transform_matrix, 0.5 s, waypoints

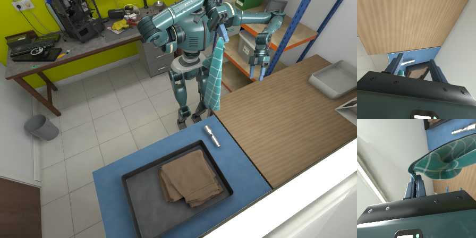R 412 -64 580, 84 0 -54, -54 0 -84, 3. L 472 180 295, 48 -27 -83, 86 0 50, 66. Base. Camera 958 -543 1021, -50 21 -84, 44 90 -4
right matrix: -0.004 -0.537 0.843 0.412 -1.000 0.002 -0.004 -0.064 0.000 -0.843 -0.537 0.580; gripper: 0.003
left matrix: 0.137 0.864 0.485 0.472 0.964 -0.003 -0.266 0.180 -0.228 0.504 -0.833 0.295; gripper: 0.066
base: 0.000 0.000 0.000

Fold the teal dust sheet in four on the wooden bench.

right matrix: -0.004 -0.535 0.845 0.412 -1.000 0.002 -0.003 -0.064 0.000 -0.845 -0.535 0.581; gripper: 0.002
left matrix: 0.137 0.864 0.485 0.471 0.964 -0.004 -0.266 0.180 -0.228 0.504 -0.833 0.296
base: -0.008 0.026 -0.001
